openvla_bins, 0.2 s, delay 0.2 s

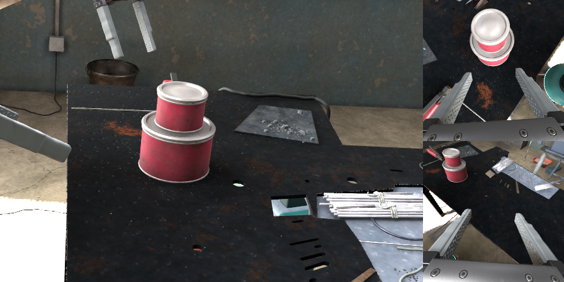R -176 -8 587, 50 31 81, 73 36 -59, 80. L -149 -178 1174, 30 95 9, -60 26 -76, 80. Camera 551, 13 -90 -42

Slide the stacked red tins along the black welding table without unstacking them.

128 128 128 128 128 128 255 128 128 128 128 128 128 255
